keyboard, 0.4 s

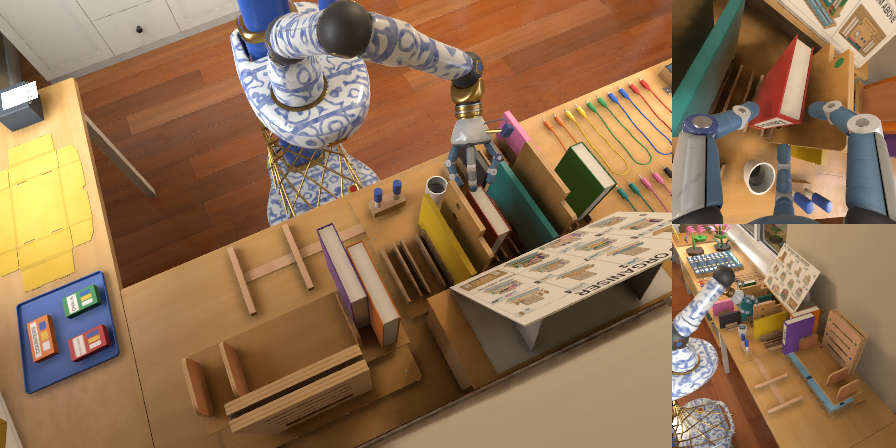R 243 938 535, 10 66 -75, -96 -13 -25, 64, tips 0 -40 146, 34 20 146, -34 20 146. Base. Camera 1129, -8 90 42, 100 9 0

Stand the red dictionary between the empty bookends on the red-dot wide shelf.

> f1 s2
